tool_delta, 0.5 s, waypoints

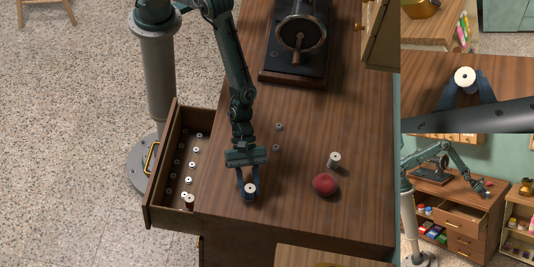R 136 1275 732, 12 63 -77, -99 0 -15, 30. Camera 2087, 0 81 59, 100 0 0

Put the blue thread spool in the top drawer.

R500511477496499504470
